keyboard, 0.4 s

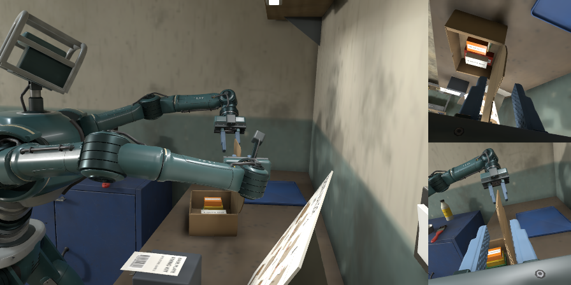R 80 222 968, -3 0 100, 100 3 3, 30. L 64 253 1268, 4 77 -64, 100 2 9, 36. Base. Camera 1352, 0 18 98, 100 -3 0

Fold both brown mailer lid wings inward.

R> d1 r2 w33 j1 x30 L> d5 f34 s28 x36
